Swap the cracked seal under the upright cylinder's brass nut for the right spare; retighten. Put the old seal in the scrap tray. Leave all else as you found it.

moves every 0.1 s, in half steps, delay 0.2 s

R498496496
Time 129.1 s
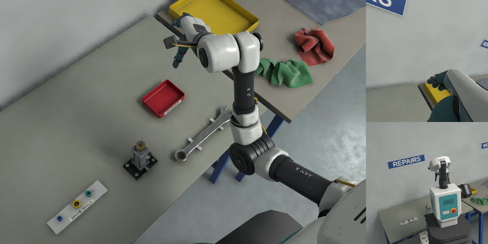C559 R515684415468591526497471596096t515488623i521606624m504606625r487607622l472604602e569712350

hold
Ri501500500r500489501l500498501
Ri502500500m501500500r500458494l502476507
Rm502500500r502436467l506446496
Rm502500500r503449447l507439468
Ri501500500r502476456l504462454
Rl502488463
Rl500500483
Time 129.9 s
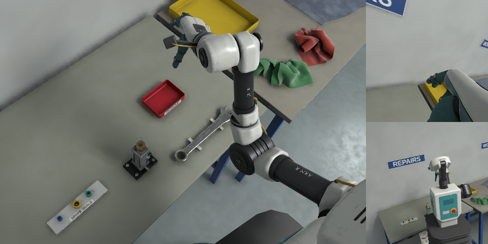C559 R515684415468591526497471596096t515488623i523606624m506606625r490540581l478542587e569712350

Rr500501495l501500494
Rr500500498 B499500503
Rr500500498 B498499511
Rr500500499 B496497521
B493495532
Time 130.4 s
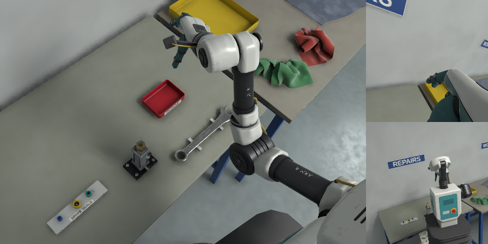C559 R514684414468591526496471596096t515488623i524605624m506606625r490540568l479539560e568712350

B491494542
B490493551
B488491559
B486490565
B486490570
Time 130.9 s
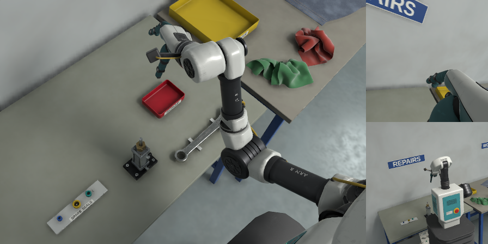C559 R497683401465591521481471594096t515488623i524605624m506606625r490540567l479539559e560712346

B485489574
R500498497 B484488578
B484488578
B484488578
B485489574
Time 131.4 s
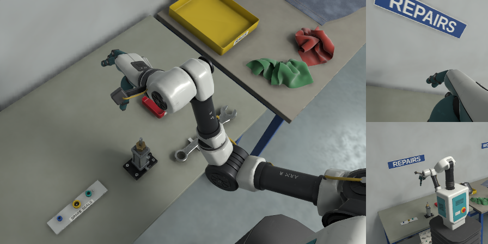C559 R473684371460591510456471585096t515488623i524605624m506606625r490540567l479539559e549712335

B486490570
B487490567
B488491559
B490493551
B491494543
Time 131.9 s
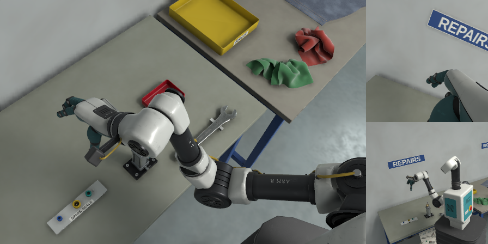C559 R459684337459591499435471570096t515488623i524605624m506606625r490540567l479539559e542712324

B493495534
B495497523
B498499512
hold
hold
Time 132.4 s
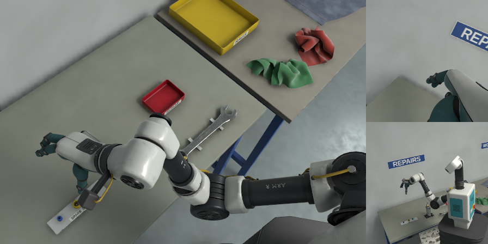C559 R456684320459591494426471561096t515488623i524605624m506606625r490540567l479539559e540712318

hold
hold
hold
hold
hold
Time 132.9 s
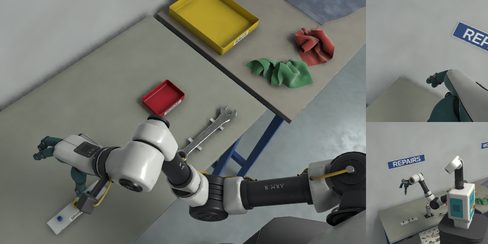C559 R455684320459591494426471561096t515488623i524605624m506606625r490540567l479539559e540712318

hold
R483510525498520514500
R466522556499540528500
R462532576499550540500
R465530581504552547500
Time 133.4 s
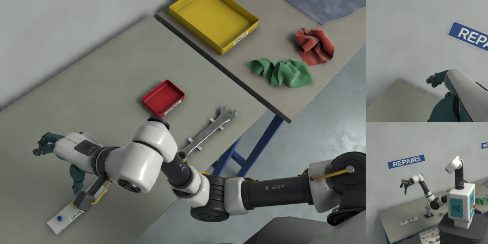C559 R451686325451587499438466570096t515488623i524605624m506606625r490540567l479539559e542715318

R473532584512548556500
R484532577521540564500
R495530560529524566500
R504528538536506562500
R509530511541486550500
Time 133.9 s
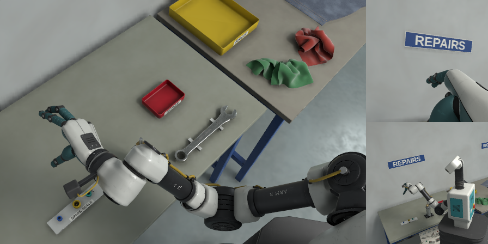C559 R444693347420552530490439579096t515488623i524605624m506606625r490540567l479539559e554729315

R513536488543468542500
R521544468546452530500
R530550457548440519500
R539542454541440508500
R544532456538444502500
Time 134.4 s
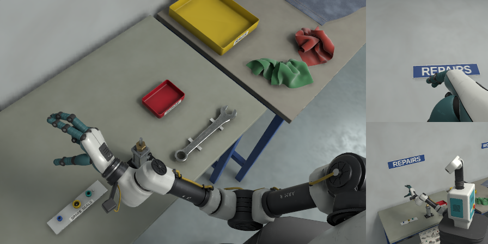C559 R447703343402513513494413548096t515488623i524605624m506606625r490540567l479539559e573740322

R552522463538446499500e558506573
R569520474542444495500
R584516487546444488500
R594508506547450480500
R594502517548456473500
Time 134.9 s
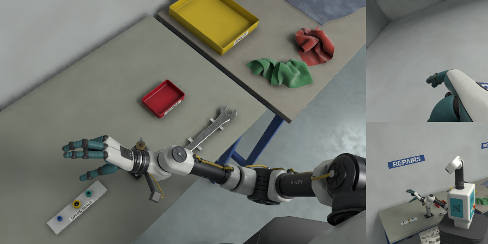C559 R462711334407520470477403507096t515488623i524605624m506606625r490540567l479539559e590741344

R589506521548466465500
R582514522546476458500
R569524524540492455500
R557530529533504457500
R546532533526516462500
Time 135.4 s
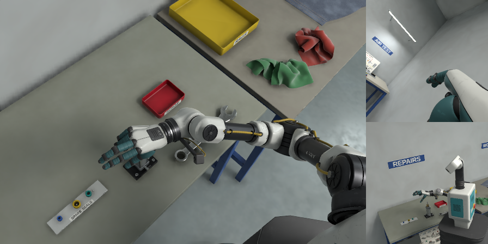C559 R485717341429561464451421462096t515488623i524605624m506606625r490540567l479539559e607724373

R536530535517526469500
R530528535510536477500
R527524535505540486500
R527520532501542493500
R528518528499542499500
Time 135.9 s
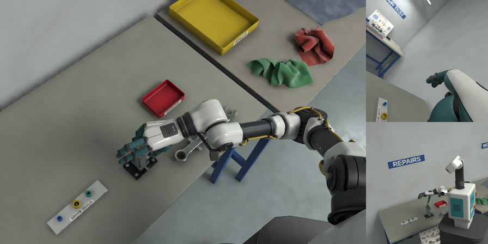C559 R496726352443581489424443468096t515488623i524605624m506606625r490540567l479539559e617720376

R531516525497544503500
R534514525495546506500
R539508522493546510500
R543504517495542514500
R544500510495540517500
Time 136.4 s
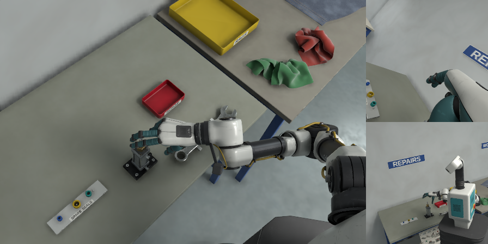C559 R505730360441580509420440502096t515488623i524605624m506606625r490540567l479539559e629727366

R544498505497536519500
R535496499497528516500
R525494496499520513500
R511494497
R503498497500504503500
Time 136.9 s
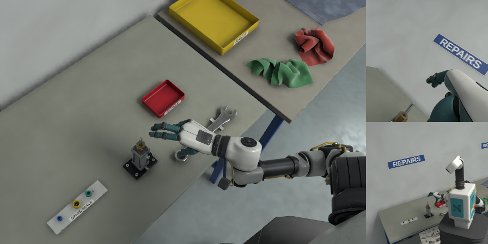C559 R515729363434571525433430525096t515488623i524605624m506606625r490540567l479539559e639732353

hold
hold
hold
hold
R490496499494510495500t500503501i500496501m500496500
R480496504487522491500t500512501i500485501m500488500
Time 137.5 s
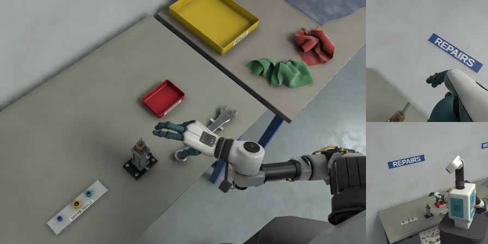C559 R516729363434571526434429526096t515488623i524605624m506606625r490540567l479539559e640732352

R470498503481534485500m500488500
R466498505476540481500t500513500i500489500m500488500
R462498506472544480500t500511500i500489500m500488500
R464498510471546479500t500513500i500488500m500488500
R462498512471548479500t500514500i500489500m500488500
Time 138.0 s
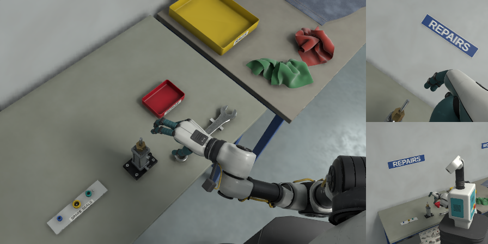C559 R511729365449581529437442552073t515502624i524589626m506592625r490540567l479539559e612748323

R464498513472548477500t500503500i500500499m500499500
R465496512472548477500t500510499i500496499m500495499r500501498l500501499
R465496512472548477500t500503500i500497500m500495500r500500499l500501500
R467496513472548480500m500495500l500500501
R467500516472548480500t500502500m500499500l500500501
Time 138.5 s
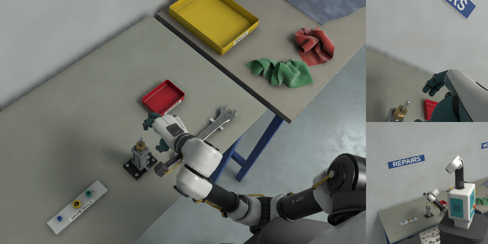C559 R502730368477595521459471587047t515517624i524578625m506580625r490540566l479539559e577742317

R468514515472548480500t501513498i499494499m500495499r500501498l500500499
R471530512475542480500t500504500i500498500m500497500r500501500l501500500
R482554508484526488500t500497500i500501500m500499500r500500501
R496574502494512495500l500500501
R503570497499502499500
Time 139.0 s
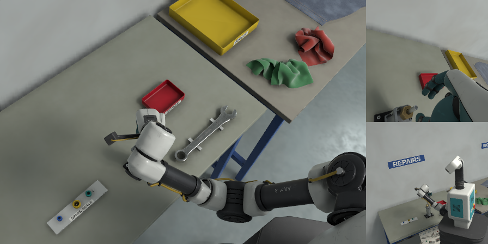C559 R494735371499600502495498600033t516525624i523573625m506573625r490541565l479539559e559732324

R503548497t500499500
R501530499t500507500i500497500m500497500r500500499l500500499
R501522499t500503500l501500500
R500518497t500508499i500496499m500496499l501500499
R501516496t500503500i500496500m500496500l501500500
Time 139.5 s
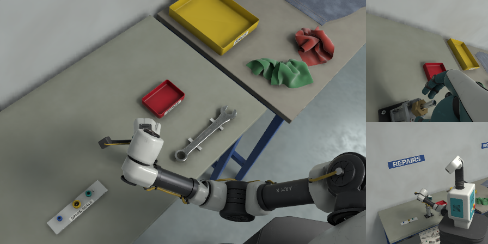C559 R494749371500600500497500600037t515522624i523574625m506573625r490540566l478539559e564735323

R503510497500504500500i500491500m500496500
R503500497500506500500t500496501m500497501
R501496499500508500500i500496500m500496500
R501496499500506500500t500497500i500498500m500496500
R501496499501504501500t500502500i500499500m501500500
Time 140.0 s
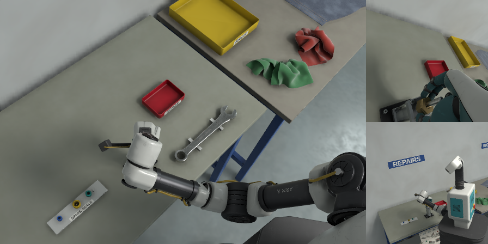C559 R494753371500600500500500600028t515523624i524565625m506568625r490540566l479539559e564735323

Rt501511498i500496499m500497499r500500499l500500499
Rt502520495i499492497m500494497r500500497l500500497
R503496497500500500500t502522494i499491497m499491496
R501496499t501516496i499493498m500494498r500500497
R501496499500474500500t502517496i498491498m500493498r500500497l501501498
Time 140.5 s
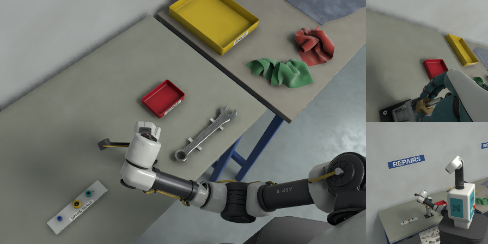C559 R494753371500600500502500600022t515526624i524563625m506565624r490540564l479539557e564735323

R501496499500426500500t502517495i498490497l501501498
R501496499500390500500t502519494i498489497m500492497r500500497l500501498
R503496500500376500500t502520494r500501497l500500498
R501496499500380500500t501522493i498488496m500491497l500500498
R501494499500386500500t501524492i498487495r500501498l500501498
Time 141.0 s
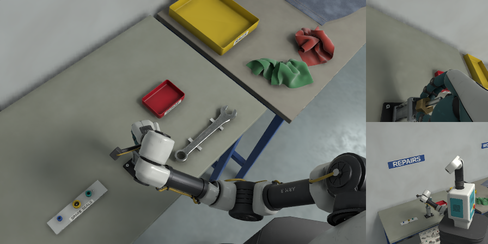C559 R494753371500600500450500586021t516527624i523563625m506564624r490540560l479540554e577741331

R501494499499392501500r500501498l500501498
R501496499499394501500i498487496
R501496499499394501500
R501496499500394500500r499501499
R500496500499394499500
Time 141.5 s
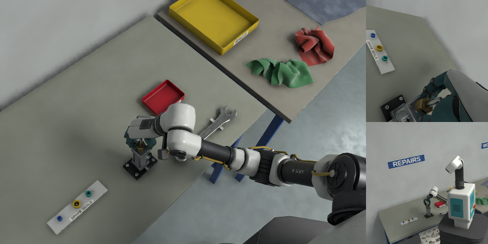C559 R494753371500600501400500504021t516527624i523563625m506563625r490541557l478541551e590734358

R500496500499392499500
R501496501499390499500
R500494500497402500500t500517495i499491497m500493497r500501500
R500494500497436500500t500505499i500497499m500498499r500501500
R500494500500474500500t500498500i500501500m500501500r500499500
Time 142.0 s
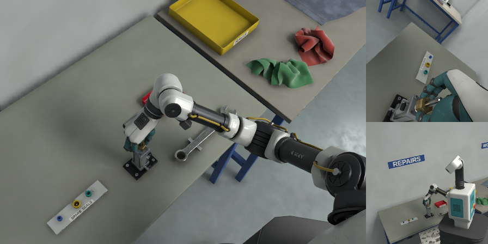C559 R494752371500600501439500421021t516527624i523563625m506564625r490542556l478541551e577723366

Rt500496500i499503500m500504500r500499500
R503496500501512499500t500494500i499506500m500506500
R503498500501550499500t499494500i500508499m500507500r500498503l500499504
R504498498500588500500t499498501i500505500r500499506l500499503
R504496496499606501500t499500500r500499505l501498504
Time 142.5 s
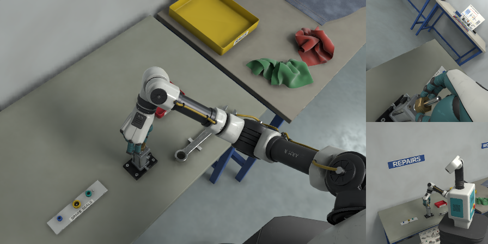C559 R494752371500600500449500414031t516523624i523568626m506568625r490541556l478541551e577723366

R503496494499608501500l501499504
R500496494500608500500r500500502l501499504
R500498494501606501500r500500502l500500504
R498498496501606501500r500500502l500500502
R500498497500606500500r500500502
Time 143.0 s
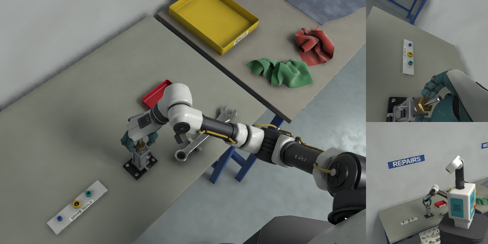C559 R494752371500600499401500489035t515522624i523572626m506572625r490540563l479539558e590734358

R500498497501606499500r500500502
R500498497503610497500
R501498496501616499500i500498500
R501498496501620499500t500504501i500494500m500496501
R501498496500622497500
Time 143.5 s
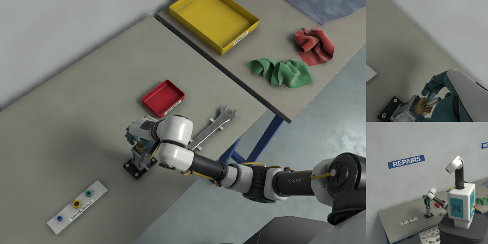C559 R494752371499600499434500575035t515522624i523572626m506572625r490540566l479539559e577741331

R500498494503596497500t500504500i500494500m500495500
R498496496503550497500i500496500m500494500
Rt500505499i500498499m500498499
R504496498499500499500t501513497i500494498m500495498r500501498l500500499
R504496496500466500500t501519494i499492497m500493496r500500497l501500497
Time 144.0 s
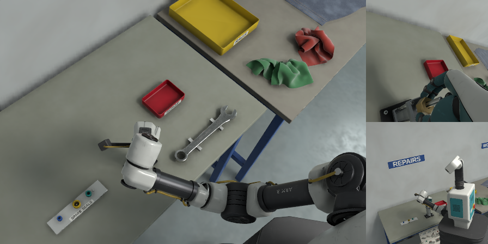C559 R494752371500600500504500600024t515526624i523565626m506566626r490540566l479539559e564735323

R503496497500420500500t501517495
R504496498500388500500t500518494i499492498m500492497r500500497
R504496501500378500500t500520493i499491497m499490496r500500497l501501498
R503496500501382501500t500523492i498490497l501500498
R501496501501388501500r500500497l500500498
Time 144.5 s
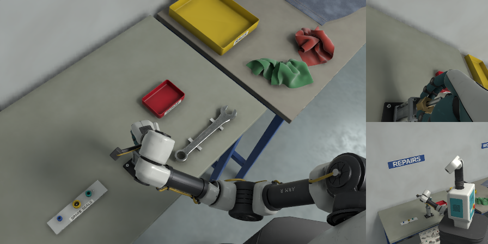C559 R494752371500600499449501586019t517529624i524563625m506565624r490540562l479539556e577741331

R501494501501390501500l500500498
R501496501500394500500r500501497l500500498
R500496503500394500500
R500496503500392500500t498523492l500501498
R500496503499392501500
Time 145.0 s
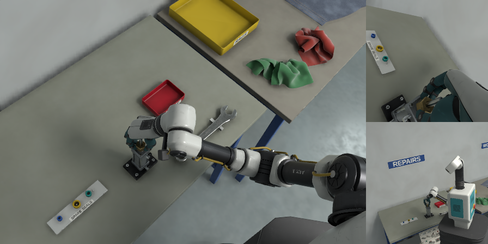C559 R495752371501600500400501506019t518530624i523563625m505564624r490540558l479540553e590734358

R497496503499390501500t497522492m501491497r499501499
R497496503499390501500
R496496502499400501500t497515495i499492498m500493498l500501500
R496494502499434501500t499504499i500498499m499498499r501500500l500501500
R497496500500472500500t500499500i500501500m499501500l500499500
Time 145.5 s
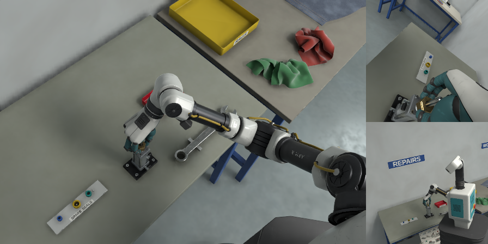C559 R495752371501600500438500422019t518530624i523563625m506565625r490542557l478541551e577723366

R497496500t500497500i499503500m499503500l500499500
R499496499501510501500t499494500i499505500m500505500r500499501l500499501
R499496499501550501500t497493500i499506500m500507500r500498503l500500502
R501496499500588500500t496494500i500506500m501504500r499499506l501499505
R504496496499606501500t497497500r499500504l501499504
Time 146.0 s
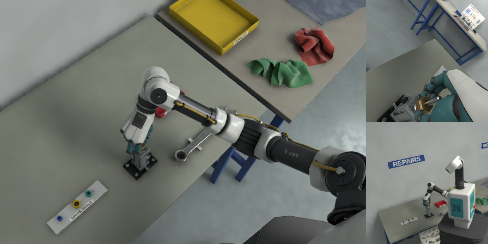C559 R494752371500600500449500414029t518525624i523568625m505569625r491541557l478540552e577723366

R504496496500608503500t499500500i501501500r500499503
R503496494501608501500r500500502l500500502
R500496494500606500500i500499500r500500502
R498498496500604500500r500500502l500500502
R498498496501604501500r500500502l500500502
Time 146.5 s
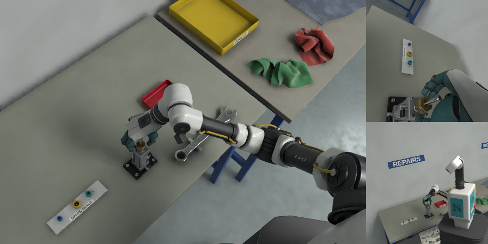C559 R495752371500600500401500490036t515522624i524573625m506572625r490540563l479539557e590734358

R501498496503604500500
R501498496501608499500r500501501
R501498496500614497500i500499500
R498498496500620497500t500504500i500495500m500491500
R498498496503624497500
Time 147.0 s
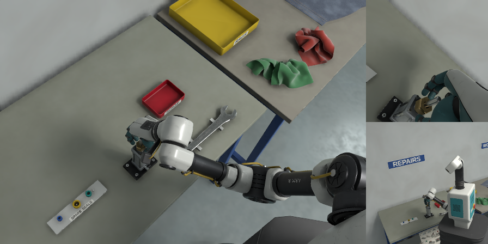C559 R494752371499600499434500575035t515522624i523572625m506572625r490540566l478539559e577741331

R500496494503594497500i500495500m500496500
R501496496503546497500t499503500i500495500m500501500
Rt500503500
Ri500499499m500496499
Rt501509498i499497499m500493498r500500497l501500498
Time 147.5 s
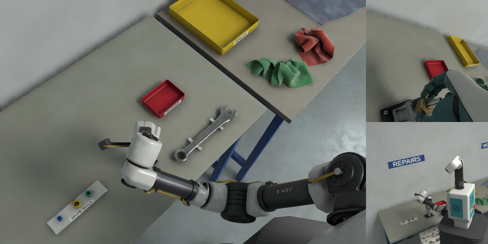C559 R494752371500600500503500600026t515525624i524565625m506567625r490540566l478539559e564735323

Rt501513496i499495498m500492497
Rt501515496i499494498m500492497r500500497l501501497
R500494494t501515496i499493498r500500497
Rt501516496i499492498m500491497r500500497l500500498
Rt501516495i499491498m500490497r500500497l500500498
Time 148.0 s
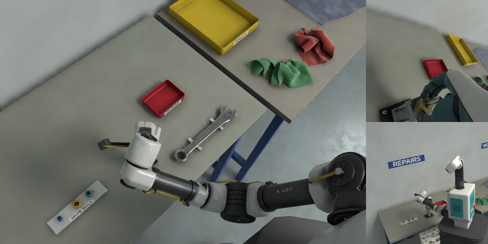C559 R494752371500600500502500600022t515528624i523564625m506565625r490540563l479540557e564735323

Rt502519494i499490497m500489496r500500497l500500498
Rt502521493i499489497m499488496l500501498
Rt502522492i498488496m499487495r500501497l500501498
R501494496499492501500t502521493i498489496m500488495l500501498
R501494496499450501500t502519494i498490497m500490496l500501498
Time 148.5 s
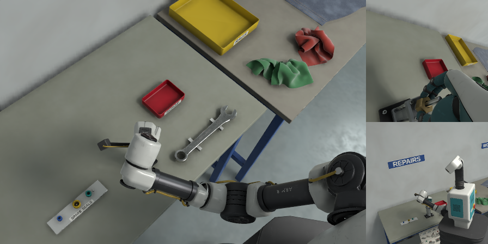C559 R494752371500600500503500600021t515529624i524564625m506565625r490540559l479541553e564735322

R500494497500406500500t501517495i499490497r499501499
R500494497500382500500t502516495i499491498m500491497
R501494499499378501500t502515496m501492497r499502499
R500494497499384501500
R500494497500392500500i499492497
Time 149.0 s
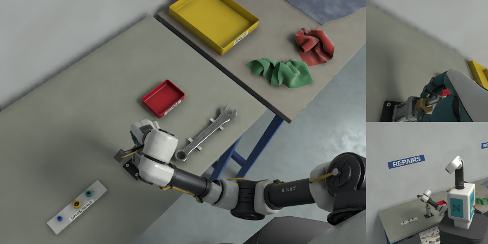C559 R494752371501600500441501581021t515528624i524564625m505564625r490542556l478542551e578741333

R501494496500396500500
R501494496499396501500
R501494496497396500500
R501494496497394500500
R500494497497392500500
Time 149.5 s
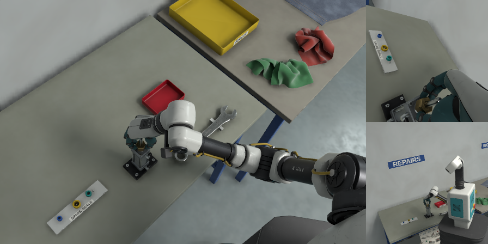C559 R494752371501600501400501497021t515528624i524564625m506564625r490543556l478542551e590732360

R501494499497392500500i498494498m500493497
R501494499499392501500
R500494497499414501500t500508498i499496499m500496499
R501494496499452501500t499500500i501499500m500499500
Rt499497500i501501500m500502500
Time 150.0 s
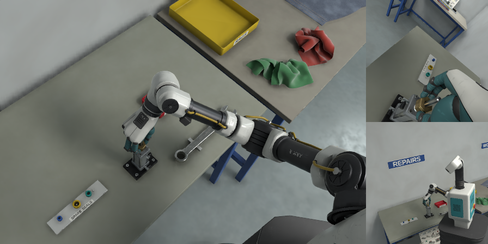C559 R494752371500600500444500417021t516528624i523564625m506564625r490543556l478542551e575722366

R503496497501500499500t499496500i500504500m500505500
R503496500501528499500t499495500i500506500m500507500r500499502l500499501
R503498500500568500500m500507500r501497503l500500503
R504498498500596500500t499498500m500504500r500498506l500499504
R504496496500606500500i500502500m500501500r500499504l501497504
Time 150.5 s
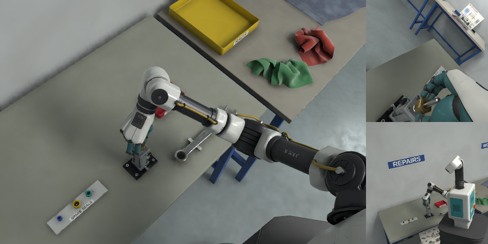C559 R494751371500600500444500417032t516522624i524569625m506570625r490542557l478541552e579723367

R501496496501608501500l501498505
R500498494501608501500r500500502
R500498494501606501500r500500502
R498498496501604501500t500501500r500500502l500500502
R500498497500604500500r500500502
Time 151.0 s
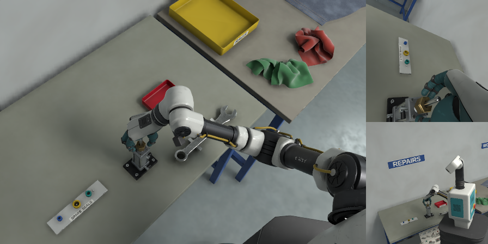C559 R495752371500600500400500497036t515521624i524572625m506572625r490540562l479539558e590735356

R501498499501606499500r500500502
R501498499501612499500r500500502
R501498496503618497500t500505500i500495500m500495500
R500498494501622496500i500491500
R500498494503616497500t500505500i500496500m500495500
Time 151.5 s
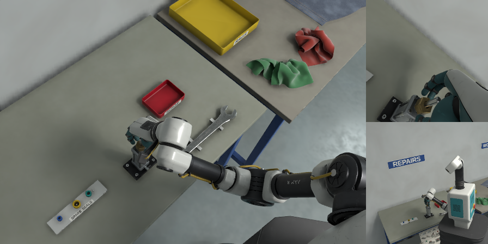C559 R494752371499600499441500580035t515522624i524572625m506572625r490540565l478539560e575740329

R498496496501578499500t500499500i499496500m500495500
R500496497501534499500t500503499i499500500m500499499
R503496497501506499500t501509498i499496499m500496498r500500498l501500498
R504496496501490499500t501516496i499494498m500494497r500500497l501500497
R504496496500448500500t501513496
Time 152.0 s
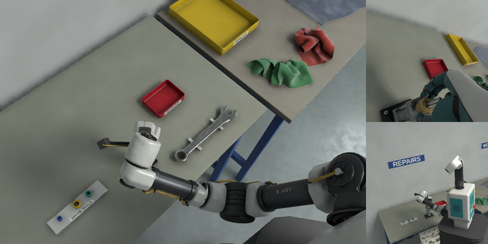C559 R494752371499600500504500600024t515527624i523565625m506566625r490540566l478539560e563735323

R503496497499404499500r500500497l501500497
R504496498500382500500t500512496i499494498m500493497r500500497
R503496500501378501500t500513496i499493498m500492497l501501498
R503496500501384501500m500493498r500500497l500500498
R501494499500390500500t499514496l500500498
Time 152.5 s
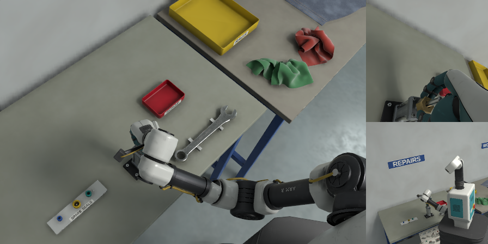C559 R494752371500600500442500581020t516529623i523564624m506565624r490540561l479539555e578741332

R501494499500394500500
R500496500499394501500t498514496r500501498l500501498
R500496500497394500500
R500496500499392499500
R500496500499394501500i499494499r500501499l500501499
